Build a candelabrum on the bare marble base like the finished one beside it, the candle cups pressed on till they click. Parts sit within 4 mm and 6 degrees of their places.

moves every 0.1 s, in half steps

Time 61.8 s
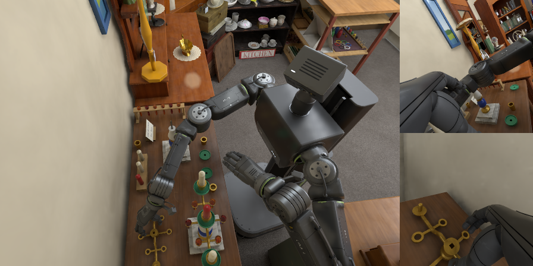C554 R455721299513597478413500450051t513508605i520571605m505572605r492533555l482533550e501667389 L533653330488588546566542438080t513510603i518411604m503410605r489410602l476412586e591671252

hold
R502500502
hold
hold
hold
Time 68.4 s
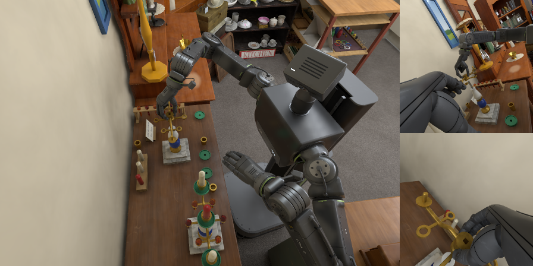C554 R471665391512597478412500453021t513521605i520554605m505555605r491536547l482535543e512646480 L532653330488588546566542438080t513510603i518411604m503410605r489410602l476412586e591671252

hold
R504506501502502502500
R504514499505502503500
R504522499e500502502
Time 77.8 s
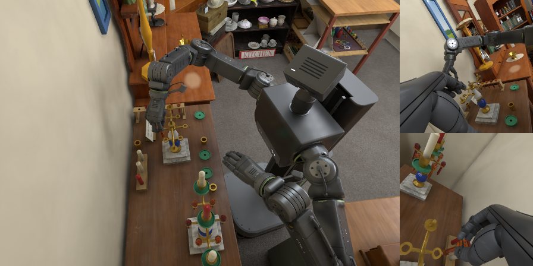C554 R464663376500600500472500404011t512526604i520547604m505554605r491536547l482535543e500643462 L533653330488588546566542438080t513510603i518411604m503410605r489410602l476412586e591671252

R520504500498500509500
R522510500498500511500
R516516501
R508522500499500504500
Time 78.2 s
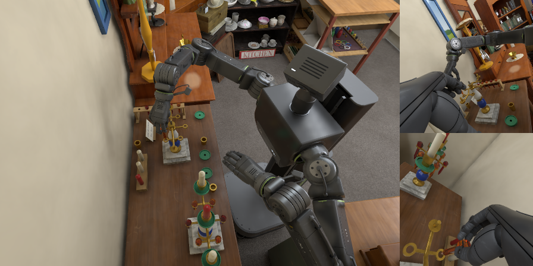C554 R467666376495600499472497404011t512526604i520547604m505554605r491536547l482535543e501644465 L533653330488588546566542438080t513510603i518411604m503410605r489410602l476412586e591671252

R504524499
R502528500
R502534502
R502540502
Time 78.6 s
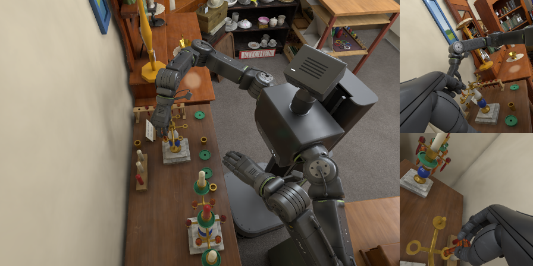C554 R467670376494600499472497404011t512526604i520547604m505554605r491536547l482535543e501646466 L532653330488588546566542438080t513510603i518411604m503410605r489410602l476412586e591671252

R502544502
R502546502
R502544502e501512506
R502534502
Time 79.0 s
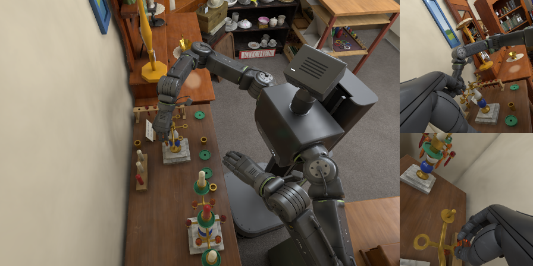C554 R467679376494600499472497404011t512526604i520547604m505554605r491536547l482535543e501649467 L532653330488588546566542438080t513510603i518411604m503410605r489410602l476412586e591671252

R500522502
R502512502
hold
hold
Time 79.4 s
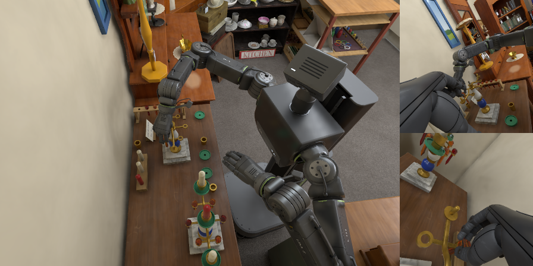C554 R467682376494600499472497404011t512526604i520547604m505554605r491536547l482535543e501650468 L533653330488588546566542438080t513510603i518411604m503410605r489410602l476412586e592671252

hold
R500498502t500504499m500496499
R500496502t501500500m500499500
Rt500499500i500501500m500501500
R502494500t500498500i500502500m500502500
R504482499t499498500i500503500m500502500
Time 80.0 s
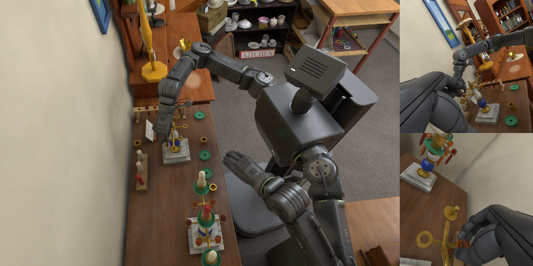C554 R467681376494600499472497404014t513524605i520547604m505555606r491536547l482535543e501650467 L533653330488588546566542438080t513510603i518411604m503410605r489410602l476412586e592671252

R506468501t500497500i500504500m500503500
R522452506497498494500t500492500i500511501m500508500r500498502l500499503
R541444511493496487500t500489500i500516501m500511499r500499503
R567446518490494480500m500508499r500498506l501498505
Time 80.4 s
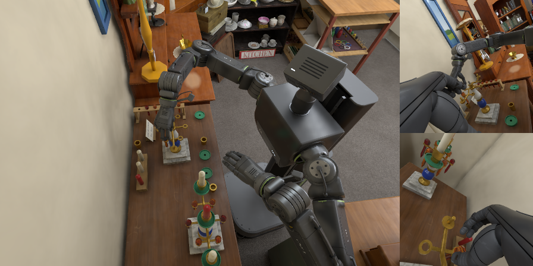C554 R470674376497600497473496404031t513517605i520558605m505563606r491535549l482534545e502648468 L532653330488588546566542438080t513510603i518411604m503410605r489410602l476412586e592671252

R586456524489494474500i500508501r500500504l500499503
R599476528488494470500i500503500m500501500r500500502l500500502
R601498528488492470500r500500502l500500501e531512545
R584516523489494474500i500501500l500500501
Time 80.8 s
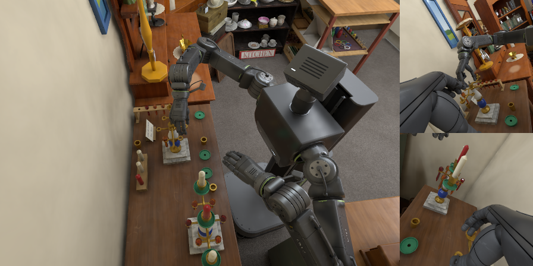C554 R487669380513599490476493403041t512512605i520566605m505567605r492535553l482534548e507649475 L533653330488588546566542438080t513510603i518411604m503410605r489410602l476412586e592671252

R562524517492494481500l500500501
R536522509495496487500r500500502l500500501
R519514505
R509506502
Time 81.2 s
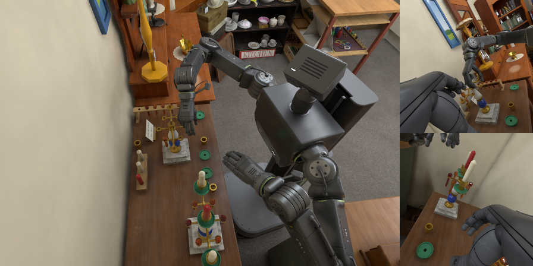C554 R495673382522597486478491403042t512512605i520567605m505567605r492534555l482533549e510651479 L532653330488588546566542438080t513510603i518411604m503410605r489410602l476412586e591671252

R505502503500500498500
Rl501500501
hold
hold
R502498500l500499500
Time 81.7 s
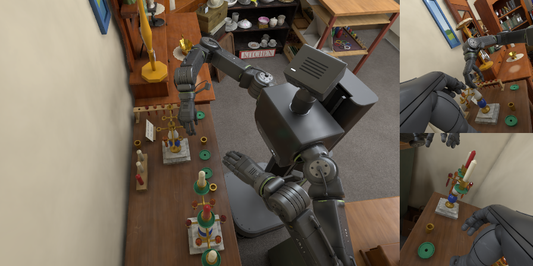C554 R495673382523596486478491403042t512512605i520567605m505567605r492534556l482533550e510652480 L533653330488588546566542438080t513510603i518411604m503410605r489410602l476412586e591671252

R502494500 L502494500
R502484500e500484498 L502484502e498488500
R502474502e500472500 L502472502e500474500
R502462502e500458500 L502460502e502460500
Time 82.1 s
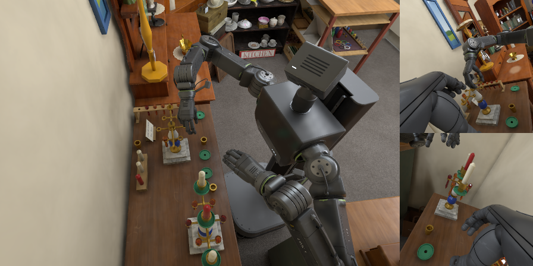C554 R495670382523596486478492403042t512512605i520567605m505567605r492534556l482532550e510649480 L532650330488588546566542438080t513510603i518411604m503410605r489410602l476412586e591669252

R502452502e500452498 L502452502e500452500
R502440502e497448496 L502442502e492450500
R502436500e497446496 L502438500e488448500
R502444500e497452496 L502444500e492452501
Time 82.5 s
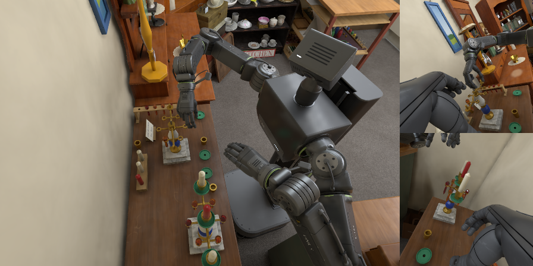C554 R496660382523596486478492403042t512512605i520567605m505567605r492534556l482532550e510640479 L532640330488588546566542438080t513510603i518411604m503410605r489410602l476412586e590660252

R502448500e498450498 L502448502e496452501
R502448502e500448500 L502448502e500450500
R502446502e500446500 L502446502e500448500
R502446502e500448500 L502446502e500448500
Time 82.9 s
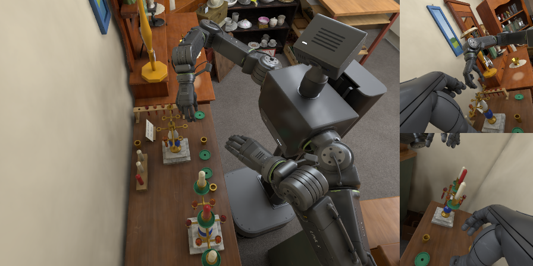C554 R496650382523596486478492403042t512512605i520567605m505567605r492534556l482532550e510631479 L533630330488588546566542438080t513510603i518411604m503410605r489410602l476412586e590651252

R502446502e500446498 L502446502e500446500
R500448502e500448498 L502450502e500448500
R502452502e500452498 L502452500e500454500
R502450502e498454498 L502450500e498454500
